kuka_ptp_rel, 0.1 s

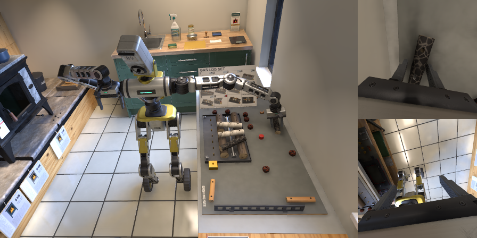R joints 147 43 -107 114 -44 97 -113, 303 -157 340, 0 0 -100, 0 -100 0, 110. L joints 82 98 -110 38 109 -63 -71, 142 820 31, 3 20 -98, -16 -97 -21, 48. Torso joints 376. Base. Camera 1377 326 1037, -80 -9 -60, -4 100 -9

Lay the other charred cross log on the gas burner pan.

L: PTP_REL {A1 0.01, A2 -0.02, A3 -0.03, A4 -0.03, A5 0.05, A6 0.02, A7 -0.03}
L: GRIP(7.8)
